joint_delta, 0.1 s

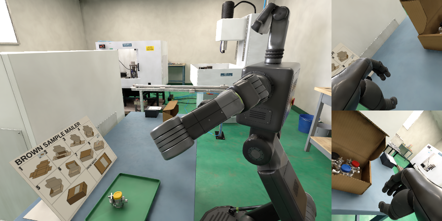R joints 30 66 -59 129 3 -56 73, 427 -233 943, 35 4 -94, 93 10 35, 21, tips 15 29 124, 21 64 125, 4 65 126, -13 66 121, -28 67 109. L joints 51 70 -92 137 -3 -68 92, 364 244 920, 26 1 -97, -97 -2 -26, 47, tips 15 -16 124, 24 -78 125, 6 -78 125, -10 -40 66, -22 -39 60. Torso joints 376. Base. Camera -150 851 1409, 61 -71 -34, -76 -65 -2

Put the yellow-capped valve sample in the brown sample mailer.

R500499500499499499500501t500500500i501500500m500499499l500500500 L511628487470489708477500t500499500i500500500m500501500r500500499l501500500 B500500500
